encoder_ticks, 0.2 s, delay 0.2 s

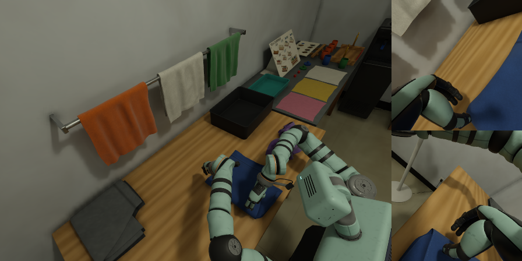R joints 130 49 -63 114 120 -78 43, 467 67 853, 0 0 -100, 20 98 0, 26, tips 12 20 105, 18 59 105, 3 58 105. L joints 150 57 -102 89 111 -73 76, 698 69 855, 0 1 -100, -98 18 0, 26, tips 13 -20 105, 18 -58 105, 3 -59 105. Torso joints 4. Base. Camera 340 466 1644, 54 -50 -68, -74 -67 -9
3531,2608,1335,3345,3418,1164,2534,26,12,20,105,18,59,105,3,58,105,3753,2692,889,3058,3311,1213,2918,26,13,-20,105,18,-58,105,3,-59,105,4,0,0,2048

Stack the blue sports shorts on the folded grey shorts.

3534,2609,1335,3349,3419,1163,2539,26,13,20,105,18,59,105,3,59,105,3757,2694,889,3063,3311,1210,2922,26,13,-20,105,18,-59,105,3,-59,105,4,-3,-2,2048
